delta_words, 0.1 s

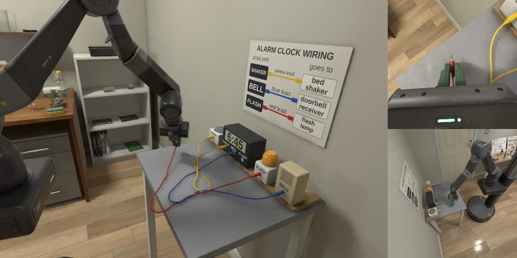R -62 437 849, 5 88 46, 99 0 -11, 9. Base. Camera 489, 1 40 92, 100 -2 0

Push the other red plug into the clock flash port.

R right 38 up 11 near 24 cw 11 close 9 B500500500
